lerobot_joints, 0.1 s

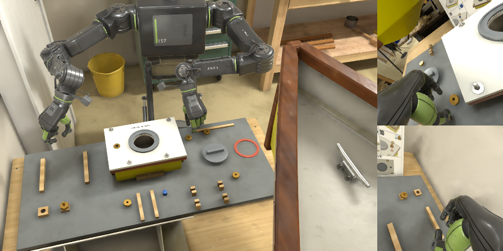R joints 76 51 -59 83 42 -97 68, 587 -416 189, 0 0 -100, 66 -75 0, 10, tips 17 29 107, 17 65 108, 6 43 74, -10 40 66, -21 39 59. L joints 86 21 -98 114 48 -97 112, 453 42 76, 1 -1 -100, -95 -32 0, 20, tips 15 -22 124, 16 -71 125, 6 -44 73, -10 -40 65, -22 -39 59. Torso joints 377. Base. Camera 1475 -74 1095, -71 7 -70, 10 100 1
{"right_j1.pos": 76.4, "right_j2.pos": 51.5, "right_j3.pos": -58.8, "right_j4.pos": 83.0, "right_j5.pos": 42.5, "right_j6.pos": -96.7, "right_j7.pos": 67.8, "right_grip.pos": 10, "right_thumb_x.pos": 17.3, "right_thumb_y.pos": 29.2, "right_thumb_z.pos": 106.7, "right_index_x.pos": 17.5, "right_index_y.pos": 64.9, "right_index_z.pos": 108.1, "right_middle_x.pos": 6.3, "right_middle_y.pos": 43.3, "right_middle_z.pos": 73.8, "right_ring_x.pos": -9.7, "right_ring_y.pos": 40.2, "right_ring_z.pos": 66.1, "right_little_x.pos": -21.2, "right_little_y.pos": 39.2, "right_little_z.pos": 59.5, "left_j1.pos": 85.9, "left_j2.pos": 21.4, "left_j3.pos": -98.1, "left_j4.pos": 113.9, "left_j5.pos": 47.9, "left_j6.pos": -96.9, "left_j7.pos": 112.4, "left_grip.pos": 21, "left_thumb_x.pos": 15.3, "left_thumb_y.pos": -22.2, "left_thumb_z.pos": 124.0, "left_index_x.pos": 15.5, "left_index_y.pos": -70.7, "left_index_z.pos": 125.0, "left_middle_x.pos": 6.0, "left_middle_y.pos": -43.6, "left_middle_z.pos": 73.2, "left_ring_x.pos": -10.1, "left_ring_y.pos": -40.1, "left_ring_z.pos": 65.1, "left_little_x.pos": -21.5, "left_little_y.pos": -39.1, "left_little_z.pos": 58.7, "t1.pos": 376.6, "forward.pos": 0.0, "left.pos": 0.0, "turn_left.pos": 0.0}

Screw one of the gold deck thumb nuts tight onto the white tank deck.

{"right_j1.pos": 76.3, "right_j2.pos": 51.5, "right_j3.pos": -58.8, "right_j4.pos": 83.0, "right_j5.pos": 42.4, "right_j6.pos": -96.7, "right_j7.pos": 67.8, "right_grip.pos": 10, "right_thumb_x.pos": 17.2, "right_thumb_y.pos": 29.2, "right_thumb_z.pos": 106.7, "right_index_x.pos": 17.6, "right_index_y.pos": 65.4, "right_index_z.pos": 108.0, "right_middle_x.pos": 6.2, "right_middle_y.pos": 43.4, "right_middle_z.pos": 74.1, "right_ring_x.pos": -9.7, "right_ring_y.pos": 40.3, "right_ring_z.pos": 66.0, "right_little_x.pos": -20.9, "right_little_y.pos": 39.2, "right_little_z.pos": 59.2, "left_j1.pos": 85.6, "left_j2.pos": 20.9, "left_j3.pos": -98.6, "left_j4.pos": 113.1, "left_j5.pos": 47.5, "left_j6.pos": -96.3, "left_j7.pos": 112.4, "left_grip.pos": 23, "left_thumb_x.pos": 14.4, "left_thumb_y.pos": -20.4, "left_thumb_z.pos": 124.8, "left_index_x.pos": 14.7, "left_index_y.pos": -72.6, "left_index_z.pos": 125.8, "left_middle_x.pos": 6.0, "left_middle_y.pos": -43.4, "left_middle_z.pos": 74.2, "left_ring_x.pos": -10.1, "left_ring_y.pos": -40.1, "left_ring_z.pos": 66.2, "left_little_x.pos": -21.2, "left_little_y.pos": -39.1, "left_little_z.pos": 58.9, "t1.pos": 377.0, "forward.pos": -0.1, "left.pos": 0.1, "turn_left.pos": 0.0}
